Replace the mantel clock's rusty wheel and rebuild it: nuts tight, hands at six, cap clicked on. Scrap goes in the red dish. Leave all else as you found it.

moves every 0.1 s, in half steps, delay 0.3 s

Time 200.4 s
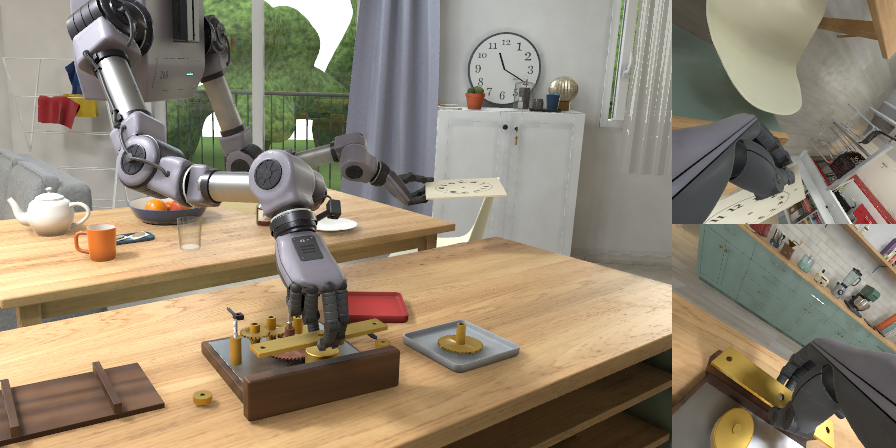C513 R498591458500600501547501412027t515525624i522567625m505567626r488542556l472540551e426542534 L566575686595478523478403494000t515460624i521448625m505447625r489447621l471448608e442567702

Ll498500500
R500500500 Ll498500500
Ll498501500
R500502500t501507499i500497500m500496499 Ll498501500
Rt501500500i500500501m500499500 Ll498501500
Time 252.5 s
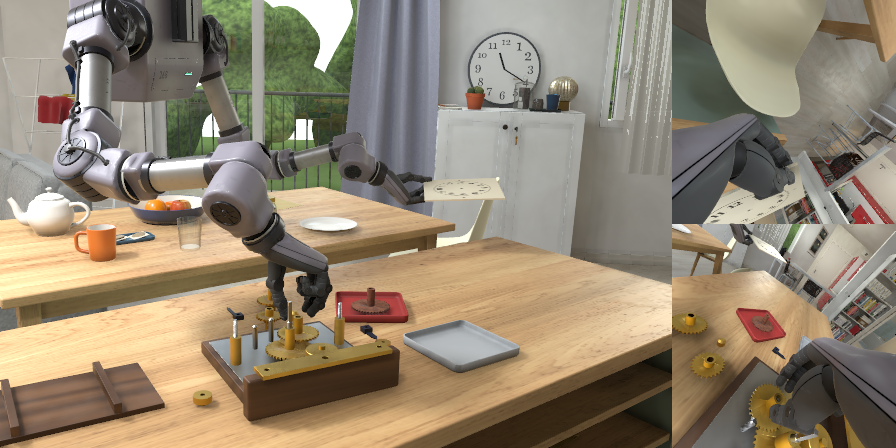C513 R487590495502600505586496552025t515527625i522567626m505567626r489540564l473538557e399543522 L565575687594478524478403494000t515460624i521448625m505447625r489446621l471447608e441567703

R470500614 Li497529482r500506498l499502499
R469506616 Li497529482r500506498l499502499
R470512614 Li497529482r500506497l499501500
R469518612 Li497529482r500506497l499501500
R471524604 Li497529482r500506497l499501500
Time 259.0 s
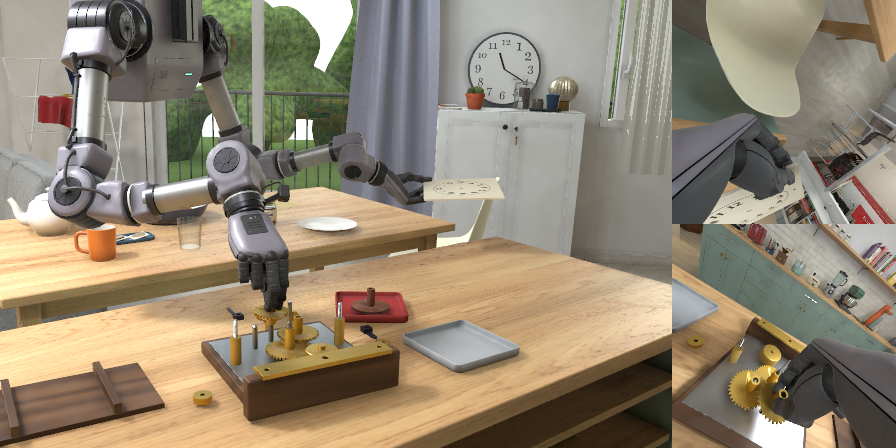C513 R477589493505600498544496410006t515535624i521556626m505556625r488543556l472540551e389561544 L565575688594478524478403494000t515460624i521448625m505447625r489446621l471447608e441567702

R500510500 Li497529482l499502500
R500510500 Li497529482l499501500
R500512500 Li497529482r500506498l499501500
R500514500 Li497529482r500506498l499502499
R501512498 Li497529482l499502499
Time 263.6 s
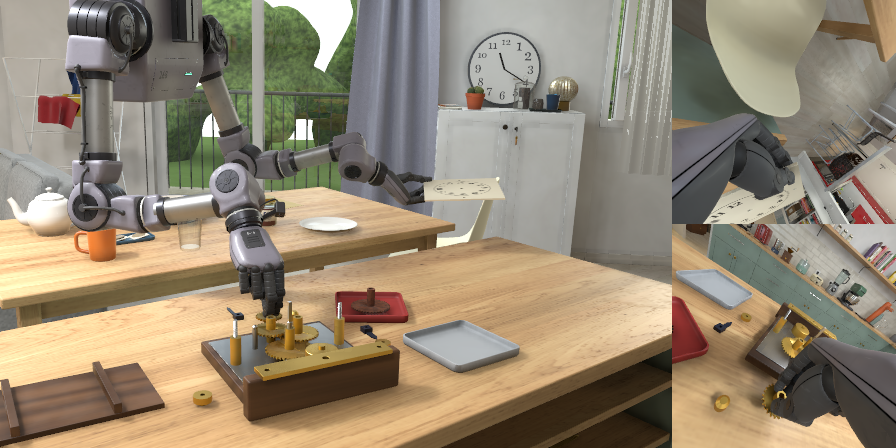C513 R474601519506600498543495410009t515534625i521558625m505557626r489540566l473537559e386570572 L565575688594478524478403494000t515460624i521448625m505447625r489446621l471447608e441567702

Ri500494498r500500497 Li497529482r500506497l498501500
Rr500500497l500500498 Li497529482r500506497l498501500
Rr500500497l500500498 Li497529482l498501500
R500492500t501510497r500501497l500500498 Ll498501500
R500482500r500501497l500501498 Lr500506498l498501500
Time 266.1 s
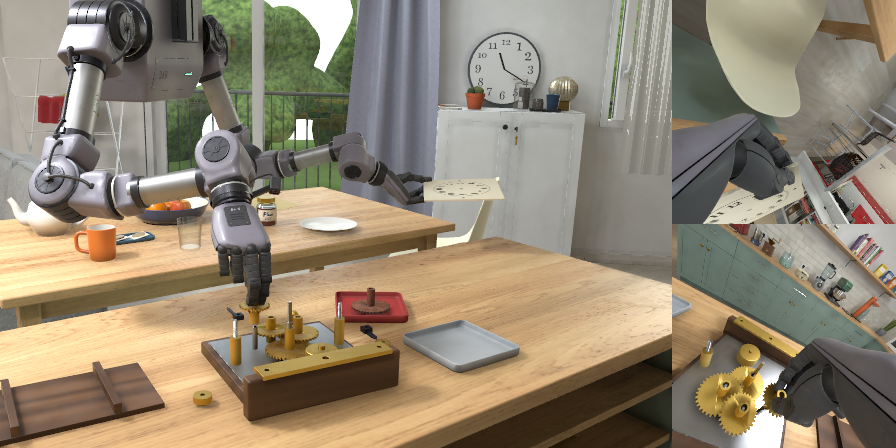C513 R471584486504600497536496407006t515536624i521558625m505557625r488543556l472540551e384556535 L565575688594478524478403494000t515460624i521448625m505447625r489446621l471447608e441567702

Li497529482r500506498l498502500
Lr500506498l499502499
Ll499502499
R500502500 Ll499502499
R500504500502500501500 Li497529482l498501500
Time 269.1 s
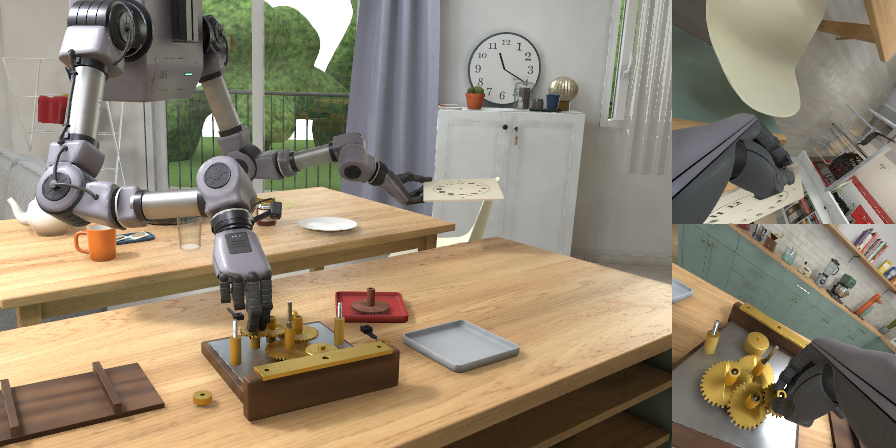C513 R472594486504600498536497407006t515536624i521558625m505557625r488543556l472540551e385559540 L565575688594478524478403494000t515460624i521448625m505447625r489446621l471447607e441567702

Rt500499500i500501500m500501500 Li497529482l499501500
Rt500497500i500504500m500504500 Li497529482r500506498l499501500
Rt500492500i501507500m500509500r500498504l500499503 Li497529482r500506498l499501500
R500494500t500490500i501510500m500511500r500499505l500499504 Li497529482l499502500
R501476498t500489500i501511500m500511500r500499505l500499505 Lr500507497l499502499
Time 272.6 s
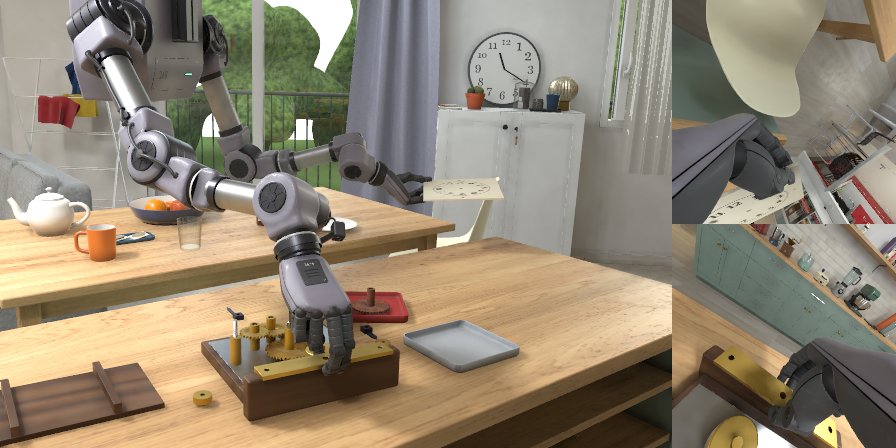C513 R499596457500600500546500411027t515526624i522569625m505569625r489540562l473538556e427542534 L565575688594478524478403494000t515460624i521448625m505447625r489446621l471447608e441567702

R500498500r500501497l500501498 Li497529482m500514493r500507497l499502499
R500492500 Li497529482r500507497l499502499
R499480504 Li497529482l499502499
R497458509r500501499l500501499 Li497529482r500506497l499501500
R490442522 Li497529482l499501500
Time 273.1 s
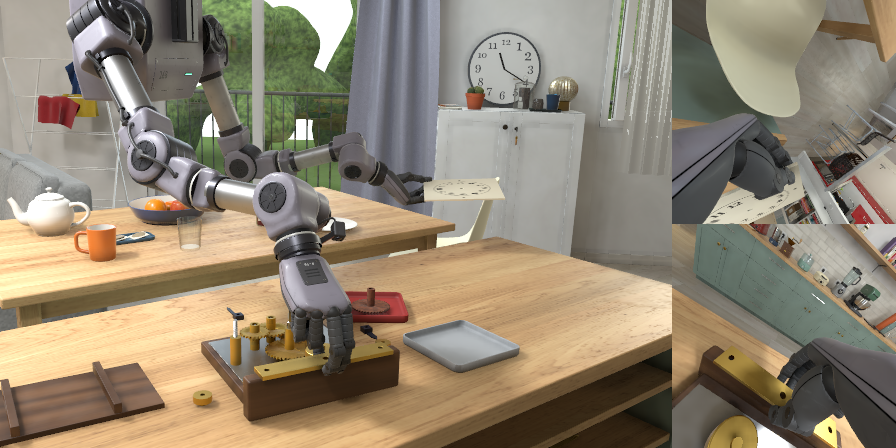C513 R498595457500600500546500411027t515526624i522569626m505569625r488541558l473538553e427543534 L565575688594478524478403494000t515460624i521448625m505447625r489446621l471447608e441567702

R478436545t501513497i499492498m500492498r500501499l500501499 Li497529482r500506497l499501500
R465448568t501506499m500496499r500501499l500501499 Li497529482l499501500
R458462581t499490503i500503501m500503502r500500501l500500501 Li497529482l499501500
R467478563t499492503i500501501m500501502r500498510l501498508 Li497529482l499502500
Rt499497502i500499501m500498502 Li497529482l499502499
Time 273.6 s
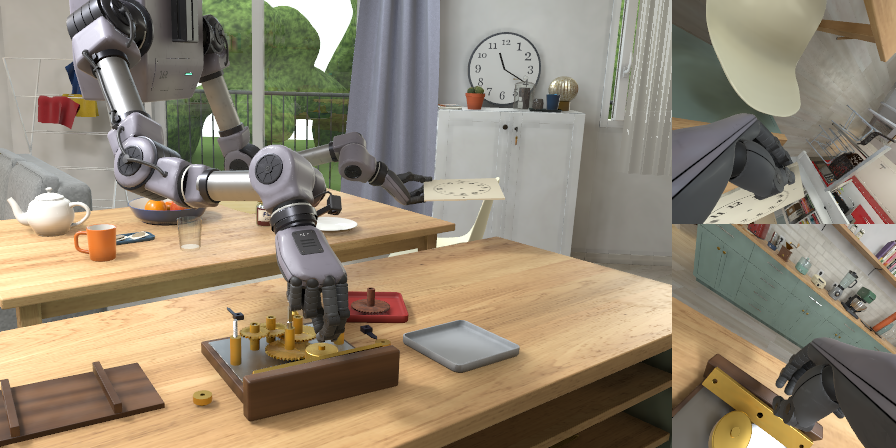C513 R495583463500600499546499411007t516539621i522562624m505561623r488542556l472540551e416548533 L565575687594478524478403494000t515460624i521448625m505447625r489446621l471447608e441567702

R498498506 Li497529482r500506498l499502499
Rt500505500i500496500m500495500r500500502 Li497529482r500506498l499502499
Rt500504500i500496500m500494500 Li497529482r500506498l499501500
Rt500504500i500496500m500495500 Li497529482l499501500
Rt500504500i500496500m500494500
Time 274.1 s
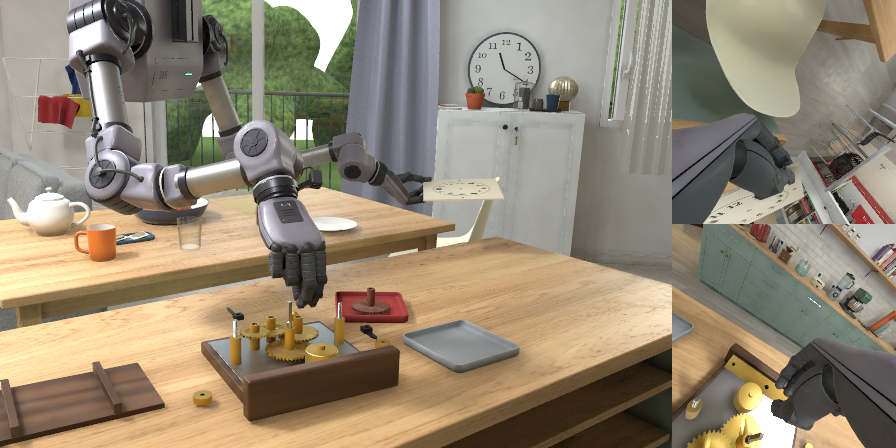C513 R490579473500600500546499411010t515535624i522561625m505559626r489540566l473538559e409552534 L565575688594478524478403494000t515460624i521448625m505447625r489446621l471447607e441567702

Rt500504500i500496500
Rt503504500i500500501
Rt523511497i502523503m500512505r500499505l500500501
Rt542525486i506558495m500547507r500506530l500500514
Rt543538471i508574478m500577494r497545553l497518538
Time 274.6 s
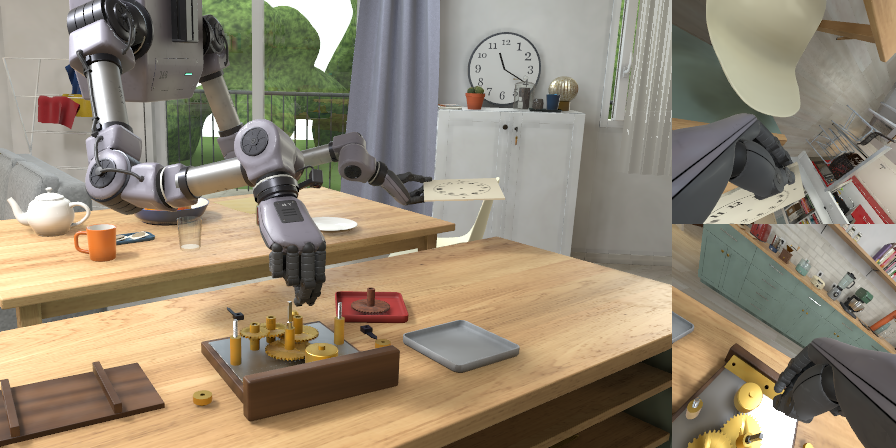C513 R490579473500600500546500411000t515541624i521555625m505551626r489540566l473538559e409551534 L565575688594478524478403494000t515460624i521448625m505447625r489446621l471447608e441567702

Rt523546460i506559472m500578477r493589536l488561539
Rt499540463m500550475r492591503l484578514
Ri501510490m500526479r495556482l486564486
Rt492508494i500502498m500507494l495522488
Rt498494505i498482515m500484511r500502498l499505496
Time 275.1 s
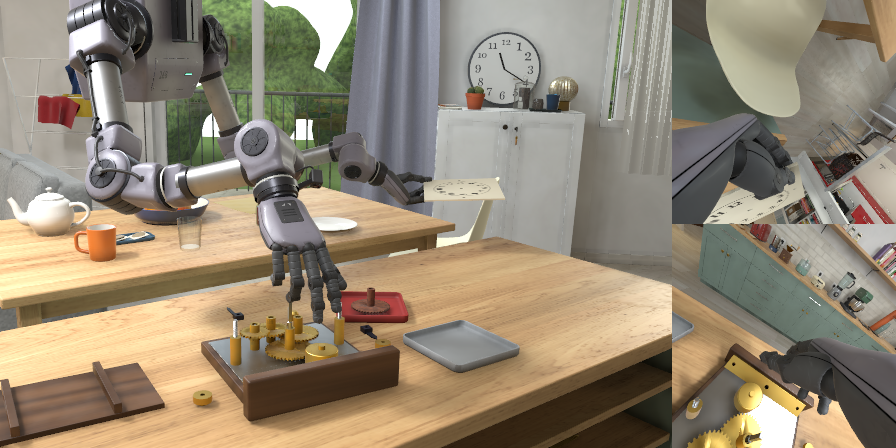C513 R490579473500600500546500411034t567587589i529636605m505636618r484605621l466576605e409551534 L565575688594478524478403494000t515460624i521448625m505447625r489446621l471447608e441567702

Rt496480512i494450528m500435520r504461516l504483510
Rt486467512i492420523m500403489r508415501l512444509
Rt472457504i493431509m500419454r507411466l515427484
Rt471462495m500461451r504447449l511444458
Rt478475492r501485463
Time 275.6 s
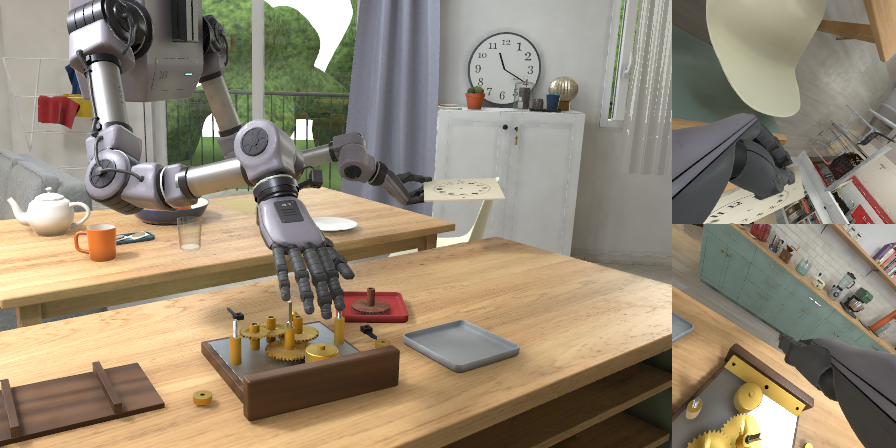C513 R490579473500600500546500411001t555590584i526608624m505604626r483614617l459606598e409551534 L565575688594478524478403494000t515460624i521448625m505447625r489446621l471447608e441567702

Rt491489495r500498486
Ri500497499r500499495l500499495
R508500501t498498498i500495498
R525500501498496499500l500500499
R542502502497490501500
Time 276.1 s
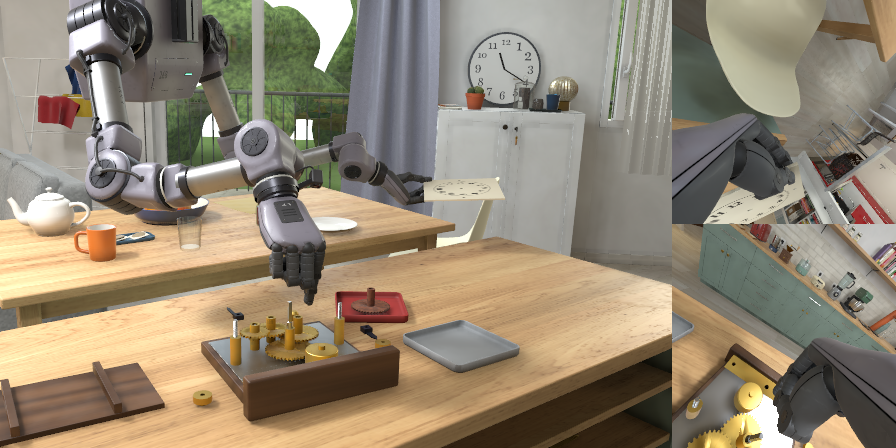C513 R490579473500600500546500411000t523546582i521552626m505543575r489540568l473538561e409551534 L565575688594478524478403494000t515460624i521448625m505447625r489446621l471447608e441567702

R554504502494482504500i500498500
R558506504492474506500
R556510503489468507500 Lt511452465i497529482m500514492r500507497l499502500
R550512503487466506500i500501500
R545514503486464504500
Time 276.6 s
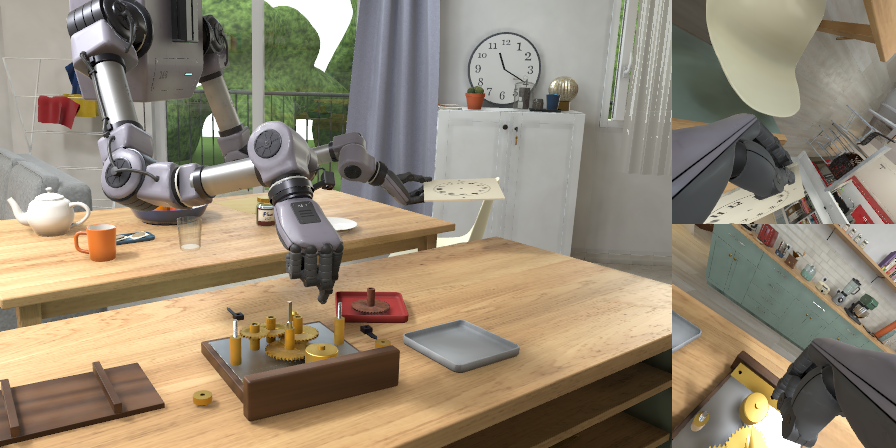C513 R499580473498600497554499416000t521544580i520546624m505543575r489540566l473538559e419550538 L565575688594478524478403494000t515460624i521448625m505447625r489446621l471447608e441567702

R541516504487464502500 Li497529482r500507497l500503499
R537518505487464502500
R535518504487466502500
R533520503487464502500
R531526503487466502500
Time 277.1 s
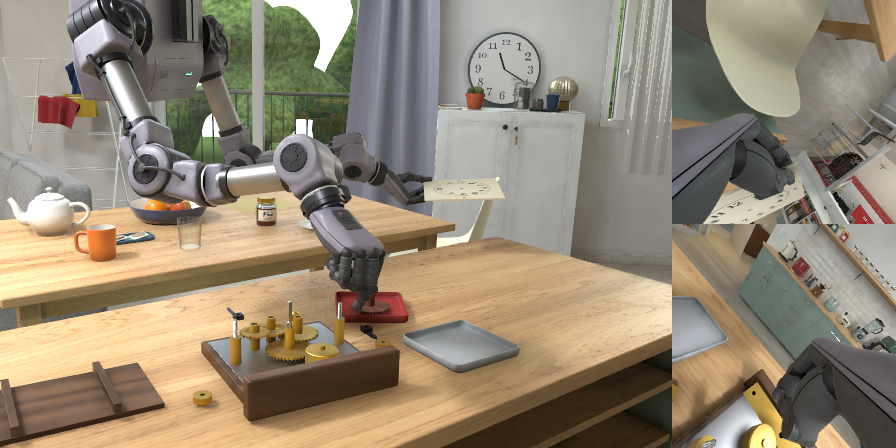C513 R510583474496599486577494437000t521544580i520547624m505543575r489540566l473538559e427548541 L565575688594478524478403494000t515460624i521448625m505447625r489446621l471447608e441567702

R527530501487468500500
R523534502490472499500
R514538503494482498500
R508538503496490499500 Li497529482l499502499
R502536501
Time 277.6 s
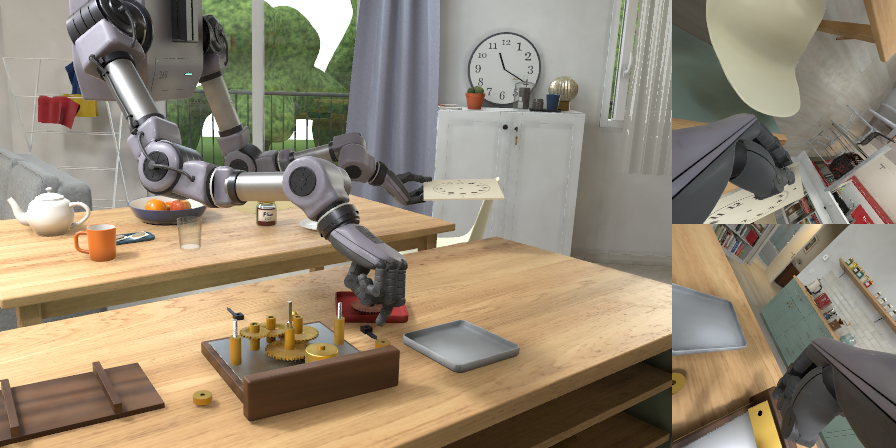C513 R519590474501596474593489464000t521544580i520547624m505543575r489540566l473538559e430547542 L565575688594478524478403494000t515460624i521448625m505447625r489446621l471448608e441567702

R500534500 Li497529482l499501500
R500530500
R500522500
Li497529482l499502499
R500502500 Li497529482l499502499
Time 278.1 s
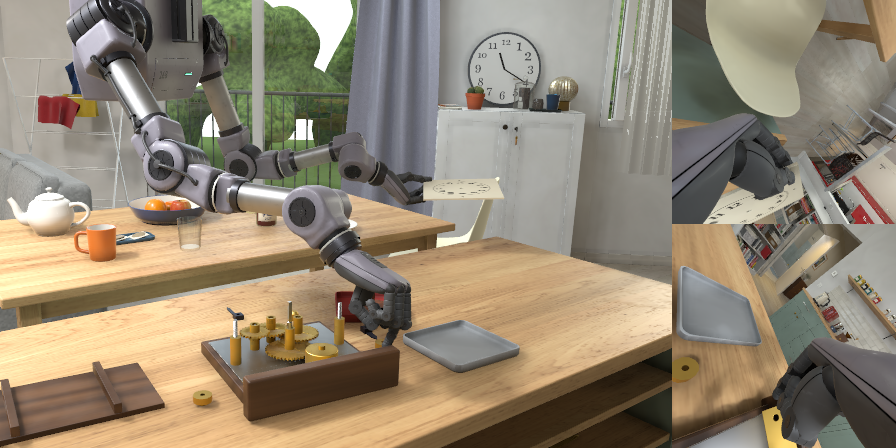C513 R520599474504596472595488470000t521544580i520547624m505543575r489540566l473538559e432546543 L565575688594478524478403494000t515460624i521448625m505447625r489446621l471447608e441567702

hold
Li497529482l499501500
R498500499
R495500496
R491502495 Li497529482l499502499
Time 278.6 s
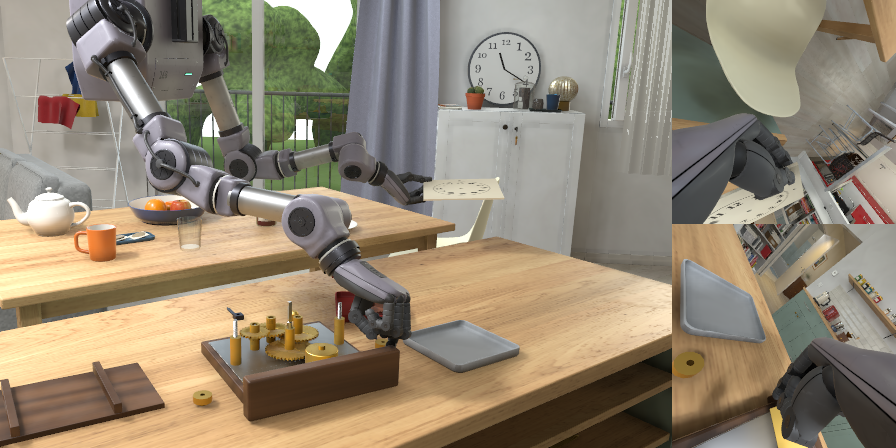C513 R520601474504596472595488470000t521544580i520547624m505543575r489540566l473538559e432546543 L565575688594478524478403494000t515460624i521448625m505447625r489446621l471447608e441567702

R489500494 Li497529482m500514493l499502499
R489500494 Li497529482l499501500
R489500494 Li497529482l499501500
R487500493i500504502 Li497529482l499501500
R487500493 Li497529482l499502499
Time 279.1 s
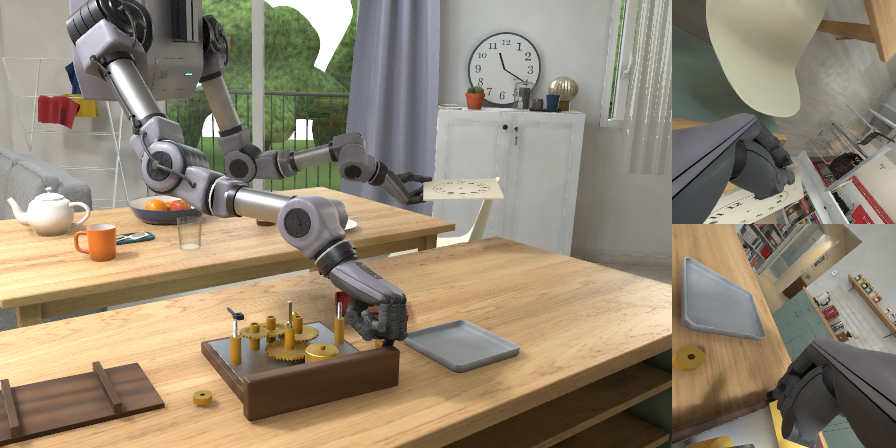C513 R518601473504596472595487470000t521544580i520548624m505543575r489540566l473538559e430547543 L565575688594478524478403494000t515460624i521448625m505447625r489446621l471447608e441567703

R487500493i500502501 Li497529482l499502499
R489500494i500497499 Li497529482l499501500
R489500494 Li497529482l499501500
R489500494i500495498 Li497529482l499501500
R487500493i499494498 Li497529482l499502499
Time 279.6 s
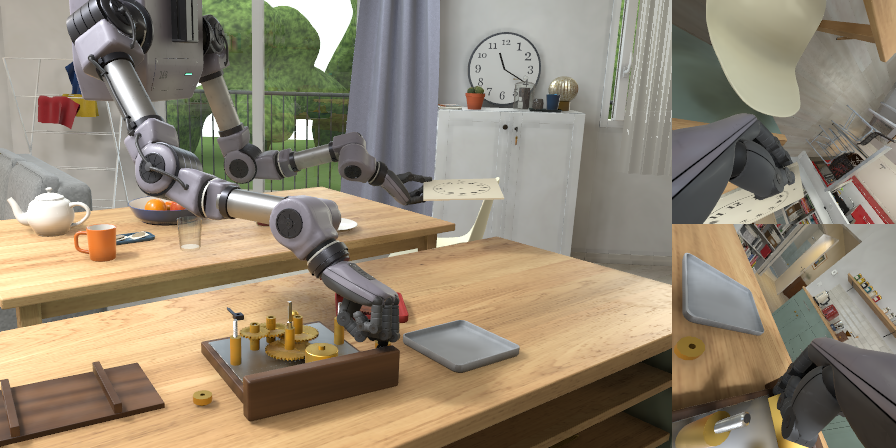C513 R515601472504596472595487470000t521544580i521553626m505543575r489540566l473538559e427548541 L565575688594478524478403494000t515460624i521448625m505447625r489446621l471447608e441567703

R487500493i499493498 Li497529482l499502499
R489500494i499492498 Li497529482l499501500
R489500494502500501500 Li497529482l499501500
R487500493i499492497 Li497529482l499501500
R487500493i499492497 Li497529482l499501500
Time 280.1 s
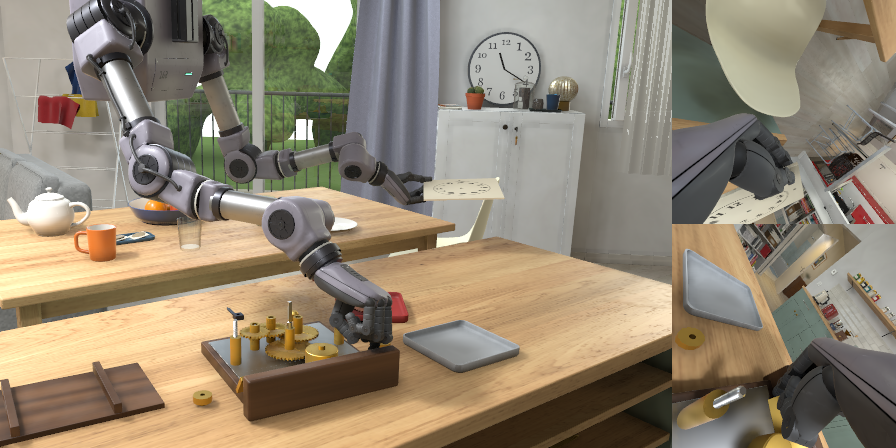C513 R512601470504596471595487470000t521544580i521550625m505543575r489540566l473538559e425549540 L565575688594478524478403494000t515460624i521448625m505447625r489446621l471447607e441567703

R487500495 Li497529482l499501500
R489500496i500496498 Li497529482l499502499
R489500494i500497498 Li497529482r500507497l499502499
R489502494i500498499 Li497529482r500507497l499502500
R489500494i500499500 Li497529482m500514492l499501500
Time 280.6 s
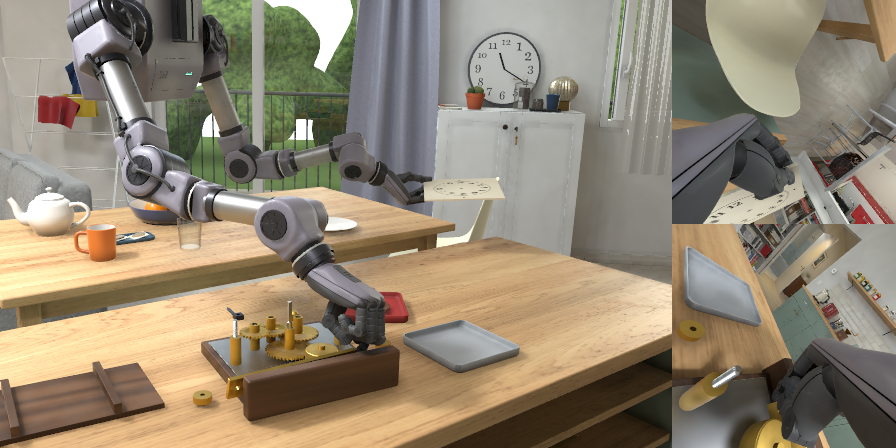C513 R510601469503596472595488470000t521544580i520543623m505543575r489540566l473538559e422549539 L565575688594478524478403494000t515460624i521448625m505447625r489446621l471447608e441567703

R489500494i500501500 Li497529482r500507497l499501500
R489500494 Li497529482r500507497l499502499
R489500494i500503501 Li497529482l499502499
R489498494i500502501 Li497529482l499501500
R489500494 Li497529482l499501500
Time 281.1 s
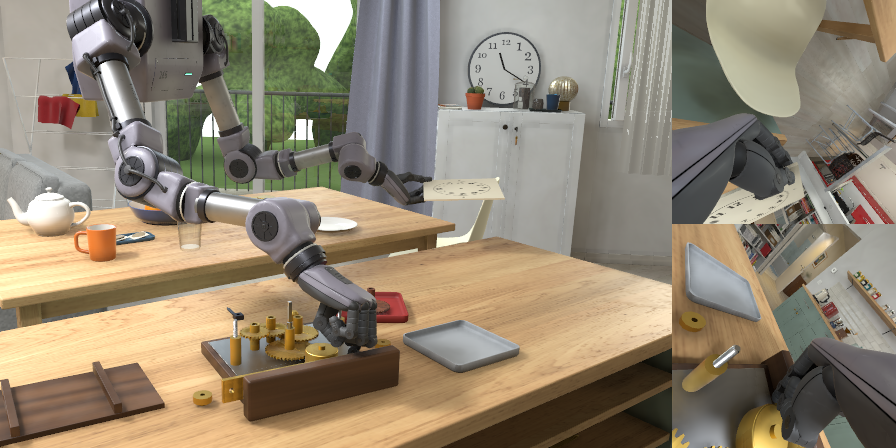C513 R507601467503596472595488470000t521544580i520543623m505543575r489540566l473538559e420550537 L565575688594478524478403494000t515460624i521448625m505447625r489446621l471447608e441567703

R491500495i500501501 Li497529482l499501500
R491500495i500502501 Ll499502500
R489500494 Ll499502500
R489500494 Ll499502499
R489502494 Ll499503499
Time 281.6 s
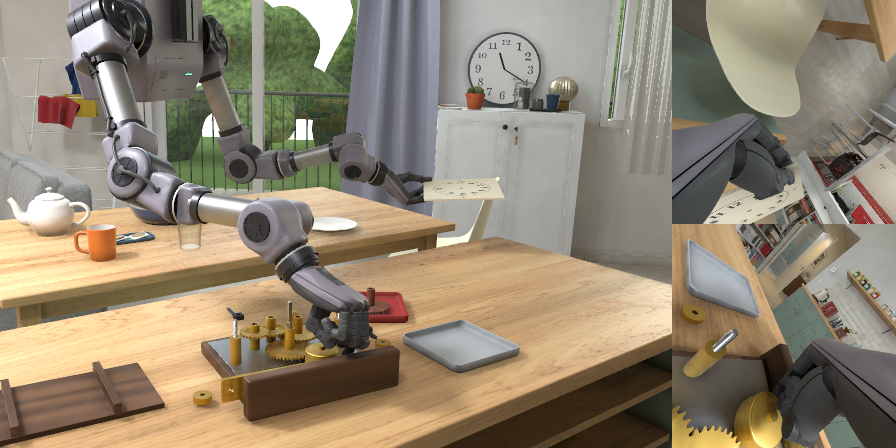C513 R504601466503596472595488470000t521544580i520546624m505543575r489540566l473538559e417550536 L565575688594478524478403494000t515460624i521448625m505447625r489446621l471447608e441567703

R489502494 Li497529482l499502499
R489502494 Li497529482l499501500
R489502494i500501501 Li497529482l499501500
R489502494 Li497529482l499501500
R489502494i500502501 Li497529482l499502499
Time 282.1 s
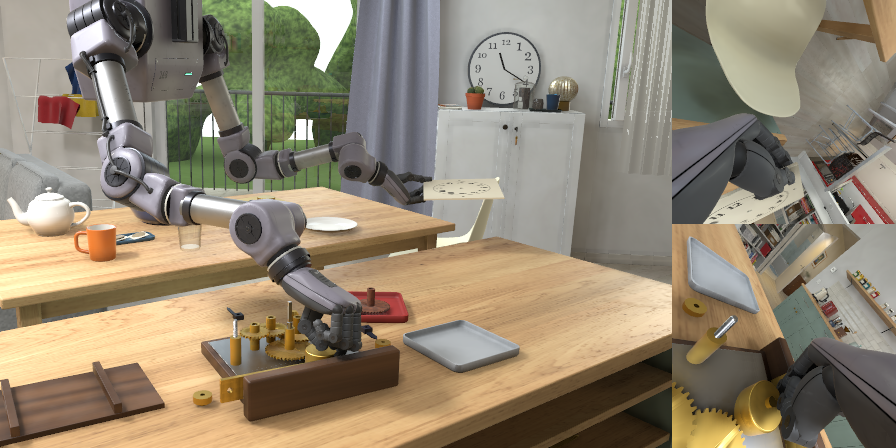C513 R501602465503596472595488470000t521544580i520546624m505543575r489540566l473538559e414550535 L565575688594478524478403494000t515460624i521448625m505447625r489447621l471448608e441567703

R489502494i500502501 Li497529482l499502499
R489500494 Li497529482l499502500
R490500492 Li497529482l499501500
R490500492 Li497529482l499501500
R491500495 Li497529482l499502499
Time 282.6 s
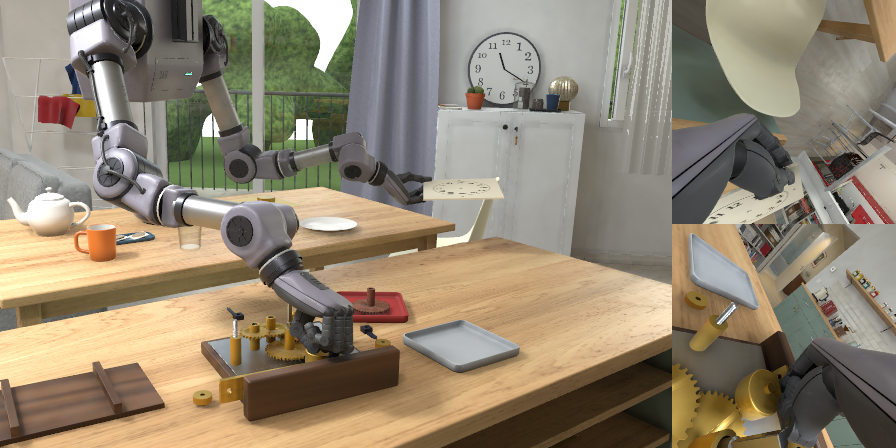C513 R498602463503596472595488470000t521544580i520547625m505543575r489540566l473538559e411551534 L565575688594478524478403494000t515460624i521448625m505447625r489447621l471447608e441567703

Li497529482l499502499
Li497529482l499502499
Li497529482l499501500
Li497529482l498501500
Ri500501500 Li497529482l498501500
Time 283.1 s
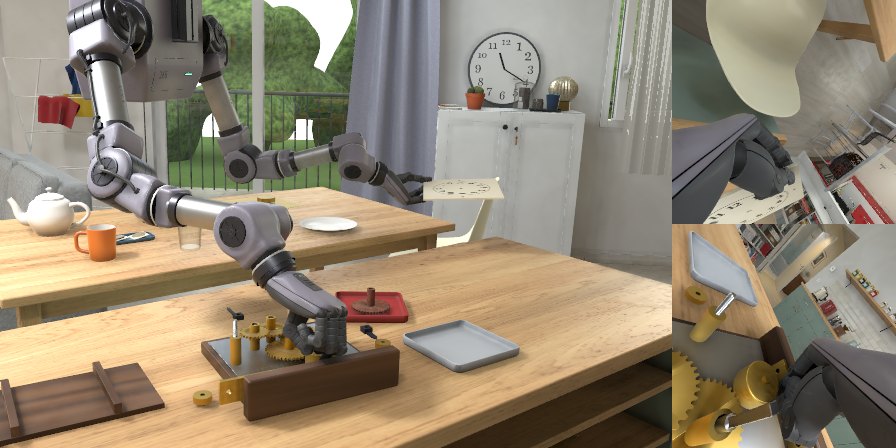C513 R497602462503596472595488470000t521544580i520547624m505543575r489540566l473538559e410551533 L565575688594478524478403494000t515460624i521448625m505447625r489447621l471448607e441567702

R503498499 Li497529482l499501500
R503498497 Li497529482m500514493l499501500
R502498494i500502501 Li497529482l499502499
R499498496i500502501 Li497529482l499502499
R498498495i500502501 Li497529482l499502500
R496498492i500503501 Li497529482l498501500
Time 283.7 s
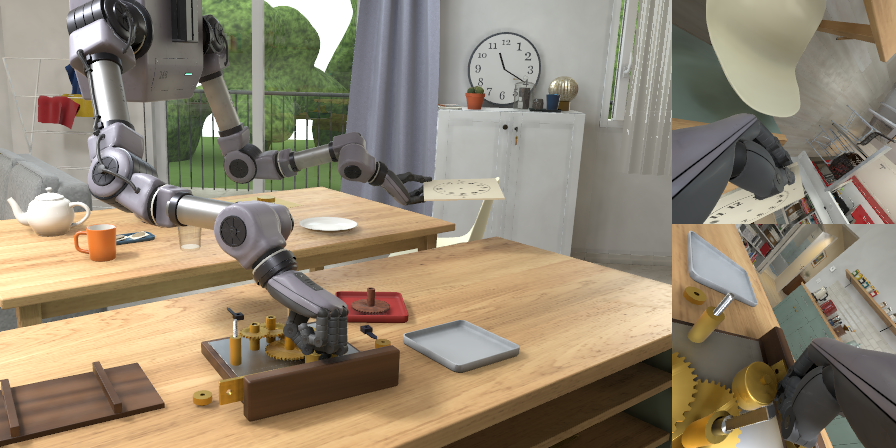C513 R497602462503596472595488470000t521544580i520545624m505543575r489540566l473538559e411550533 L565575688594478524478403494000t515460624i521448625m505447625r489446621l471447608e441567702

R491498490i500503501 Li497529482l498501500
R487498489i500504501 Li497529482l499502499
R483498488 Li497529482l499502499
R483498488 Li497529482l499501500
R483498488 Li497529482l498501500
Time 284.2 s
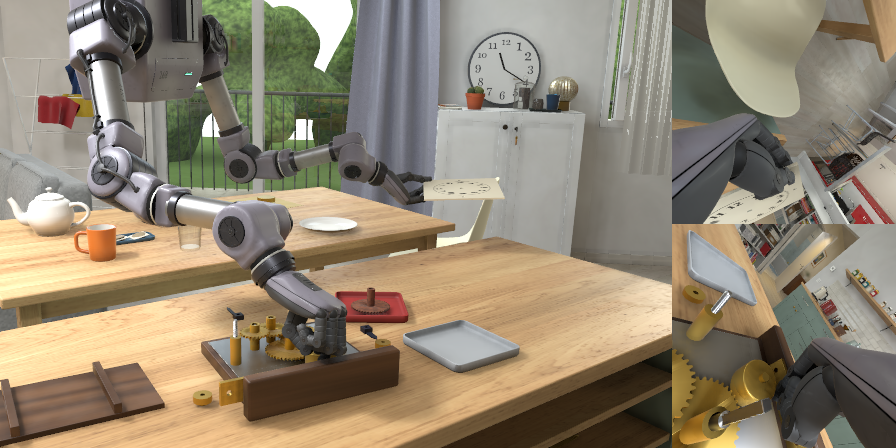C513 R496602461503596472595488470000t521544580i520545624m505543575r489540566l473538559e409550532 L565575688594478524478403494000t515460624i521448625m505447625r489446621l471447608e441567703

R482498485i500505502 Li497529482l498501500
R481498487 Li497529482r500507497l499502499
R481498487 Li497529482l499502500
R484498486i500506502 Li497529482m500514492l498501500
R486498486 Li497529482l498501500
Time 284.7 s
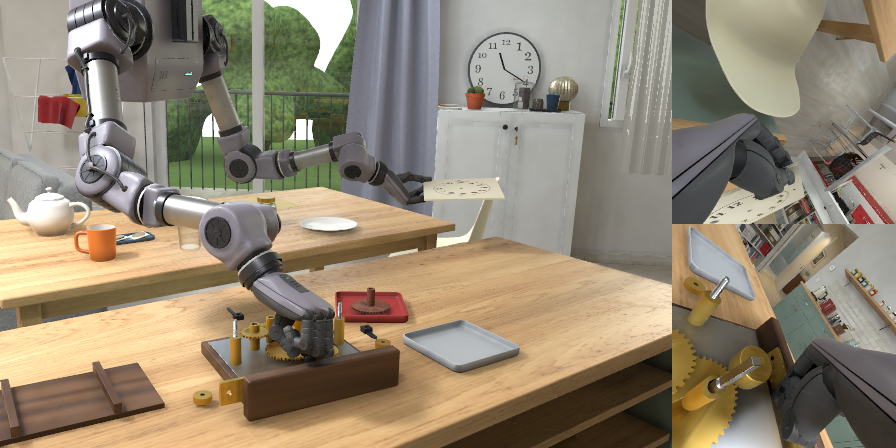C513 R491602459503596473595488470000t521544580i520545624m505543575r489540566l473538559e405549530 L565575688594478524478403494000t515460624i521448625m505447625r489446621l471447608e441567703

R491498488 Li497529482r500507497l499502499
R495496490 Li497529482l499502499
Ri500506502 Li497529482l498501500
Li497529482l498501500
R500496494 Li497529482l498501500
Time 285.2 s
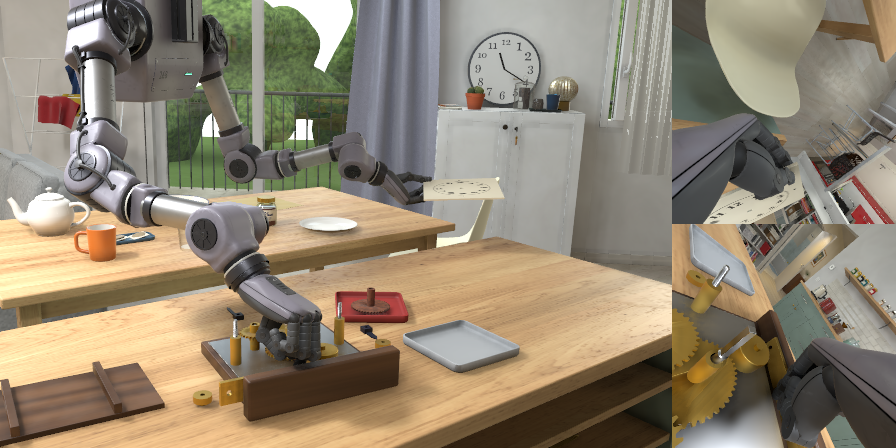C513 R487602457503596473595488470000t521544580i520546624m505543575r489540566l473538559e402549528 L565575688594478524479403494000t515460624i521448625m505447625r489446621l471447608e441567703

Lr500507497l498502500
Lr500507497l498502500
R500492494 Lr500507497l498502499
R499484496498502499500 Li497529482l499502499
R497472497500506500500 Li497529482l498502499
R494464494506514500500 Li497529482l498501500
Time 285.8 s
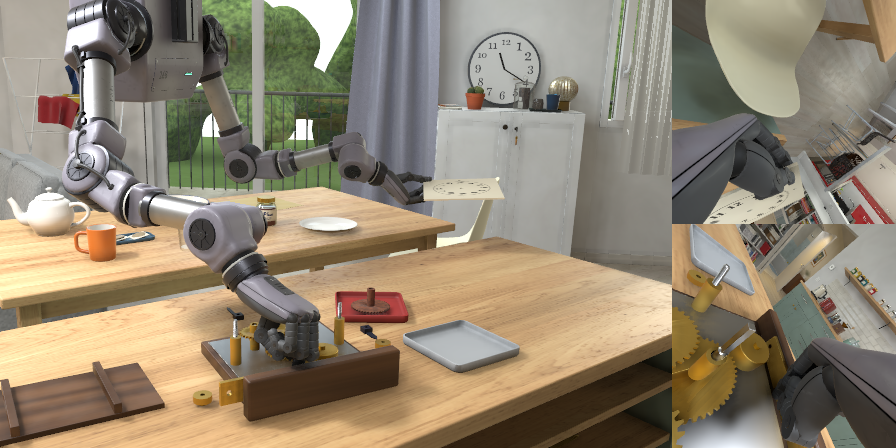C513 R487602457503596473595488470000t521544580i520547625m505543575r489540566l473538559e401549528 L565575688594478524478403494000t515460624i521448625m505447625r489446621l471447608e441567702

R491464488511520500500 Li497529482l498501500
R487468483513524498500 Li497529482l498501500
R481474481512524496500i500503501 Li497529482r500507497l498501500
R479482482510520497500i500499500 Li497529482r500507497l498501500
R481490487507514498500i500496499 Lr500507497l498501500
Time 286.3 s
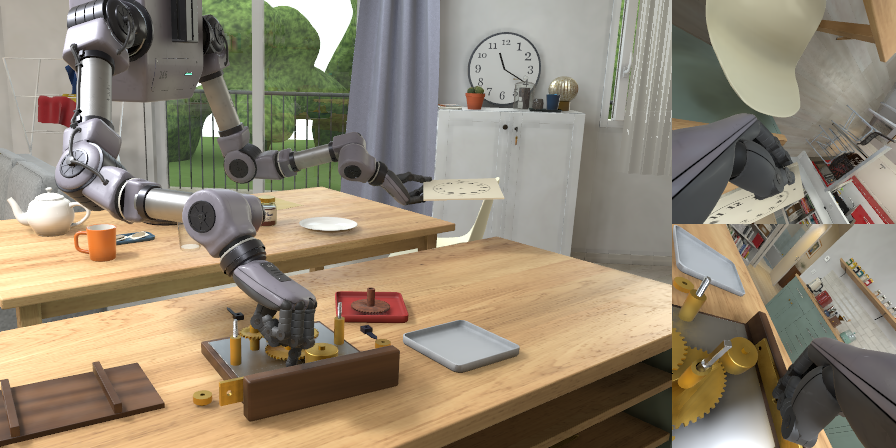C513 R485595456501597477591490460000t521544580i521549625m505543575r489540566l473538559e399547526 L565575688594478524478403494000t515460624i521448625m505447625r489446621l471447608e441567702

R490496492 Lr500507497l498502499
Ri500497499 Lr500507497l498502499
Lr500507497l498501500
Li497529482r500507497l498500500
Rt500501501i500503501 Li497529482r500507497l498501500
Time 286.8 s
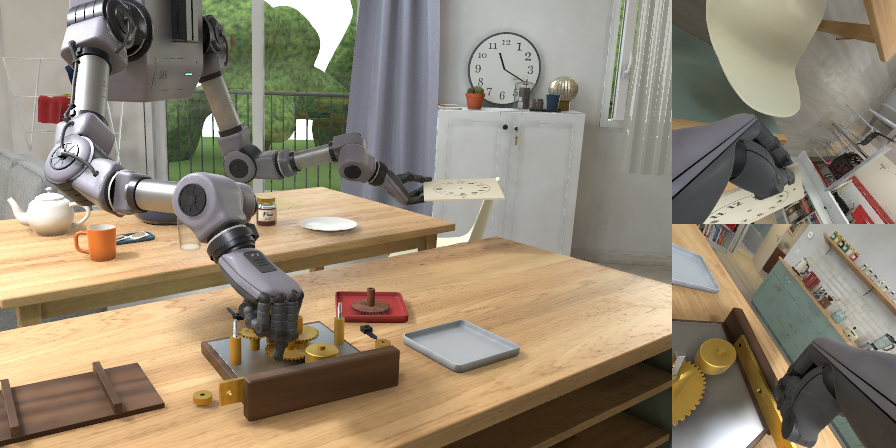C513 R481592453500599483585491448000t521544580i520548625m505543575r489540566l473538559e396545523 L565575688594478524478403494000t515460624i521448625m505447625r489446621l471447607e441567703

Rt499500514i501513504m500501510 Lr500507497l498501500
Rt497485536i503534505m500508529 Lr500507497l498501500
Rt495457541i504544502m500535546 Lr500507497l498501500
Rt495447527i504541498m500554538 Lr500507497l498502500
Rt497459508m500548519 Lr500507497l498502500
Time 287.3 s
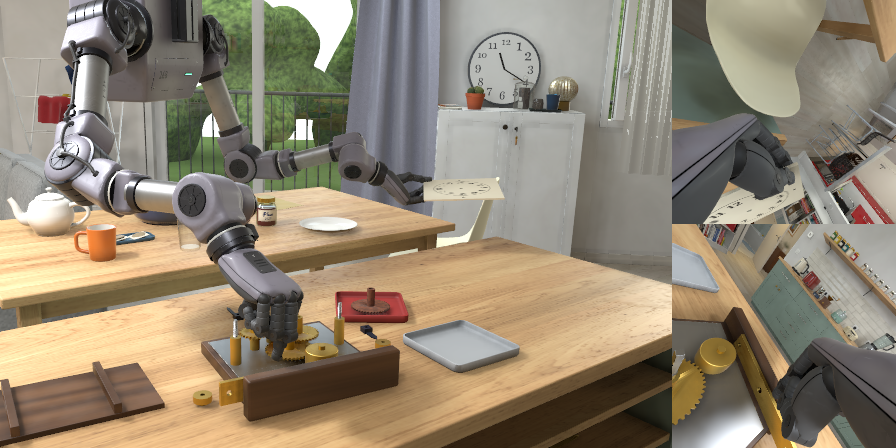C513 R481592453500599483585491448000t521545589i521554627m505543581r489540566l473538559e396545523 L565575688594478524478403494000t515460624i521448625m505447625r489446621l471447608e441567702

Rt499482498i501514496 Lr500507497l498502499
Rt500493498i501508497m500514499 Lr500507497l498502499
Rt500497499m500508500 Li497529482r500507497l498501500
Rm500505500 Li497529482r500507497l498500500
Li497529482r500507497l498501500
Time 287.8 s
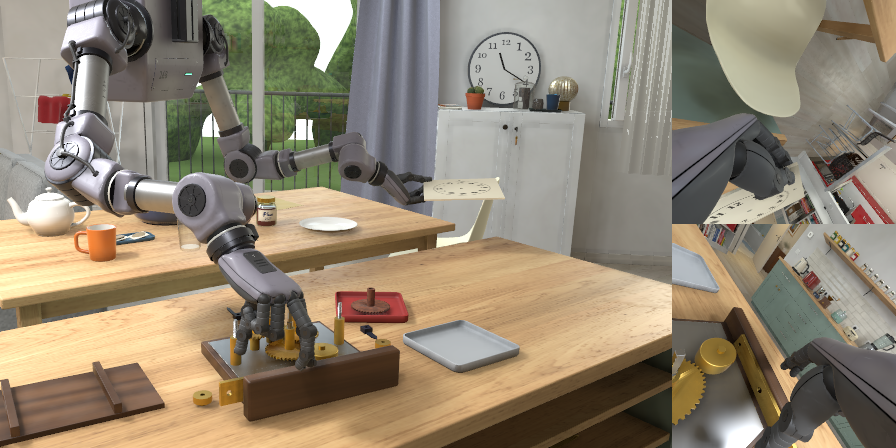C513 R481592453500599483585491448094t515490624i525600626m505600625r489540566l473538559e396545523 L565575688594478524478403494000t515460624i521448625m505447625r489446621l471447607e441567702

Lr500507497l498501500
Lr500507497l498501500
Lr500507497l498502500
Lr500507497l498502500
Lr500507497l498502499
R500498500t500507502i500502500m500499500 Lr500507497l498502499
R496498501502500501500t500510502i500498500m500495500 Lr500507497l498502500
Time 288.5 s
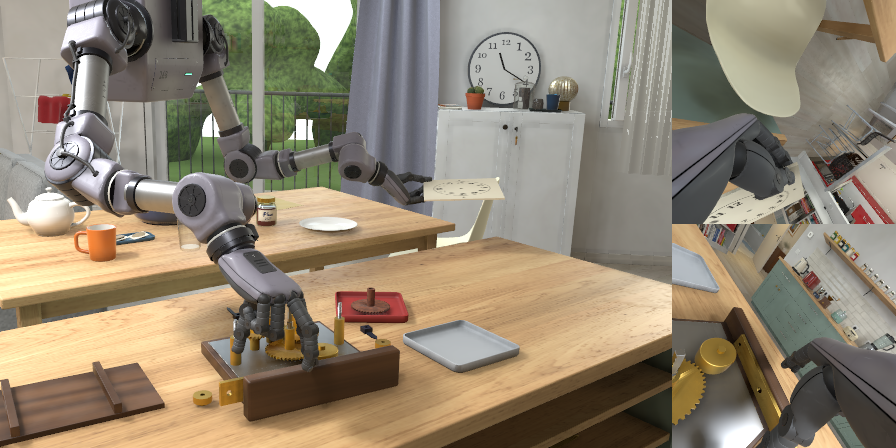C513 R481592453500599483585491448096t515488623i525601626m505606625r489540566l473538559e396545523 L565575688594478524478403494000t515460624i521448625m505447625r489446621l471447608e441567702

R491498501502502501500t500512501i499494500m500492500 Li497529482r500507497l498501500
R488498498503504499500t500512500i499491500m500490500 Li497529482r500507497l498501500
R487496493504506499500t500510499i499491499m500489500 Lr500507497l498502499
R487496489504508499500t500510500i499490500m500489500 Lr500507497l498501500
R487496489505510498500t500510500i499490500m500489500 Lr500507497l498501500
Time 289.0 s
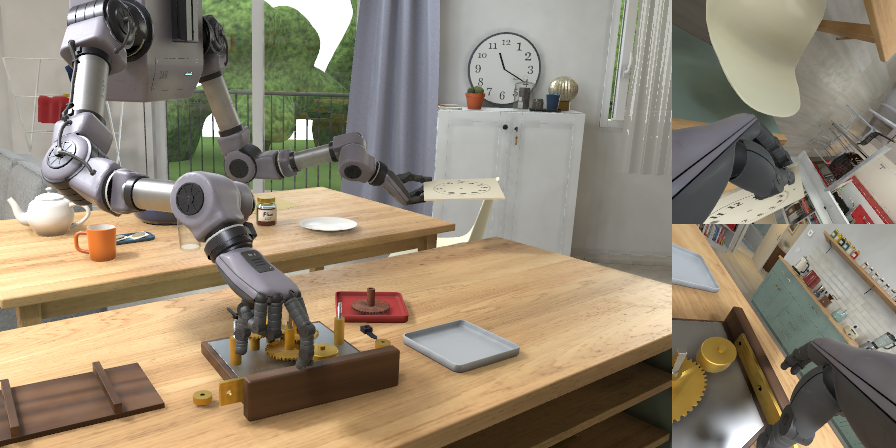C513 R479592453500599485584492447080t515501625i525595626m505598625r489540566l473538559e395545523 L565575688594478524478403494000t515460624i521448625m505447625r489446621l471447608e441567702

R484498490507512498500t500511500i499490500m500489500 Li497529482r500507497l498501500
R484498490507514498500t500511500i499490500m500489500 Lr500507497l498502499
R485498488507514498500t500510500i499489500m500489500 Lr500507497l498502499
R487498489508514496500t500509500i499489500m500489500 Lr500507497l498501500
R487498489508514496500t500509500i499489500m500489500 Li497529482r500507497l498500500
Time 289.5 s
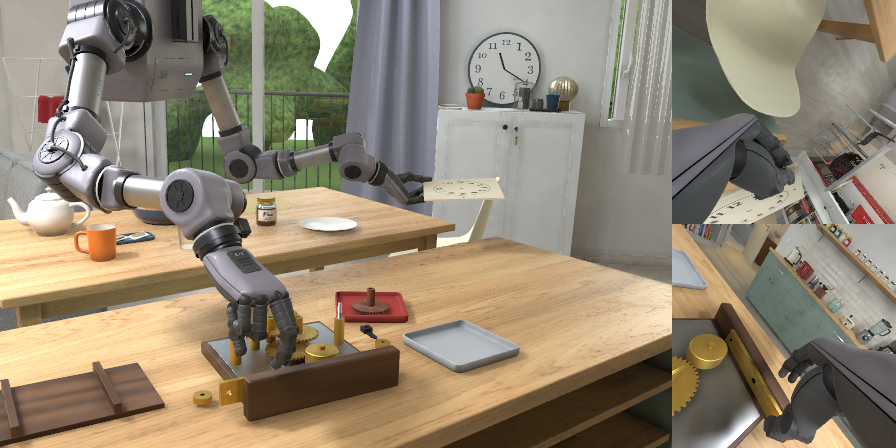C513 R476591450500599490579494439047t515517624i523579626m505581625r489540566l473538559e393543521 L565575688594478524478403494000t515460624i521448625m505447625r489446621l471447608e441567703

R488500492506516496500t500508500i499494500m500489500 Li497529482r500507497l498501500
R488500492506516496500t500503500i499495500m500495500 Lr500507497l498501500
R490500492508514496500t500502499i500496499m500498499 Lr500507497l498501500
R488500492508514496500t501518494i499488496m500492496r500501498l500500499 Lr500507497l498501500
R490500492506514496500t499501500i500499500m500498500r500501500l500500501 Lr500507497l498502500
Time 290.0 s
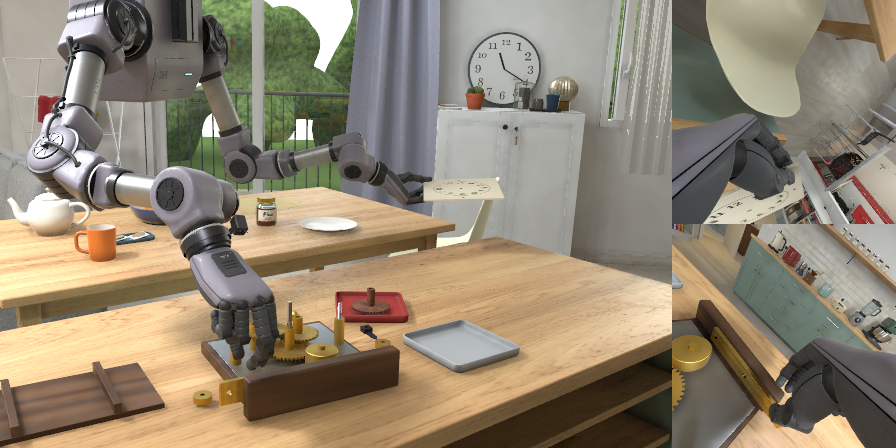C513 R472591448502600496570495429020t516529625i522565626m505564625r489540566l473538559e391541520 L565575688594478524478403494000t515460624i521448625m505447625r489446621l471447608e441567703

R490502492506516496500t501508498i500496499m500496499r500500499l500500499 Lr500507497l498502500
R490502492506516496500t499491503i500505502m500503502r500500501l500500501 Lr500507497l498502500
R490502492506514496500t500494502 Lr500507497l498502499
R489504494506514496500r500500501 Lr500507497l498502499
R489504494506514494500 Li497529482r500507497l498502499
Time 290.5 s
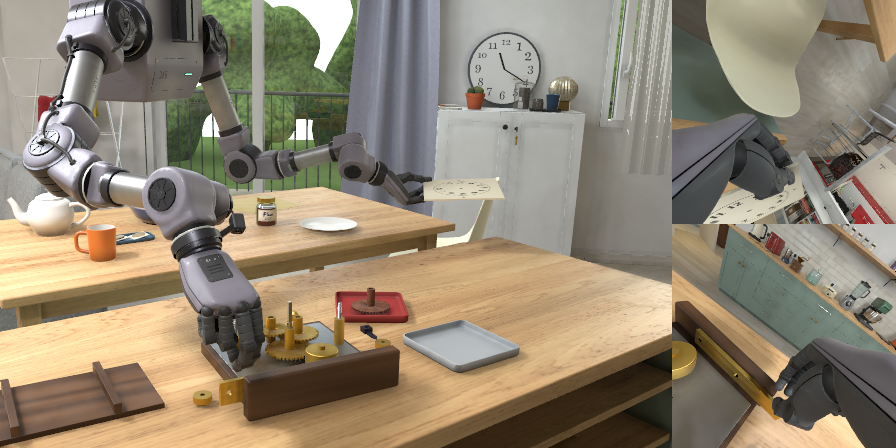C513 R470591446506600501560497420007t516537623i522559624m505560624r489540565l473538559e390540519 L565575688594478524478403494000t515460624i521448625m505447625r489446621l471447608e441567703

R491504495506514494500 Li497529482r500507497l498501500
R494504494506512496500 Li497529482r500507497l498501500
R495506496503510497500 Li497529482r500507497l498501500
R496508499503506499500 Lr500507497l498501500
R498508499503504499500 Li497529482r500507497l498501500
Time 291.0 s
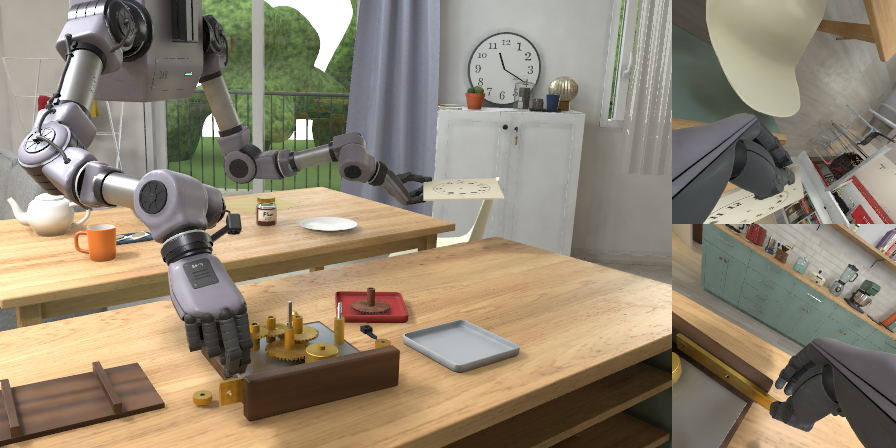C513 R467592445511599506550500413017t515531625i522562626m505563625r489540566l473538560e389540518 L565575688594478524478403494000t515460624i521448625m505447625r489446621l471447608e441567703

Lr500507497l498501500
Lr500507497l498501500
R500500500 Lm500514493r500507497l498502500
Lr500507497l498502499
R500502500 Lr500507497l498502499
R500508500 Li497529482r500507497l498502500
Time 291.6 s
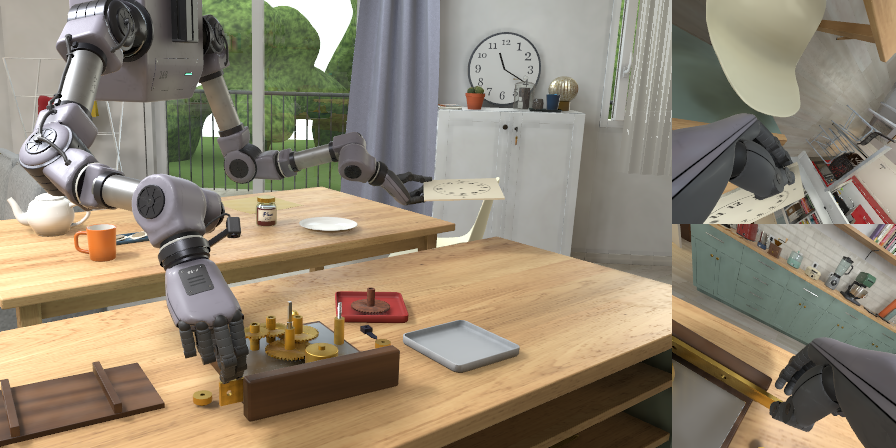C513 R467593444512599507547500412017t515531625i522562626m505563625r489540566l473538560e389540518 L565575688594478524478403494000t515460624i521448625m505447625r489446621l471447608e441567702

R500516500500502500500 Li497529482r500507497l498501500
R500520500 Li497529482r500507497l498501500
R502522501 Li497529482r500507497l498502499
R500522500498500499500 Li497529482r500507497l498501500
R500520500 Li497529482r500507497l498501500
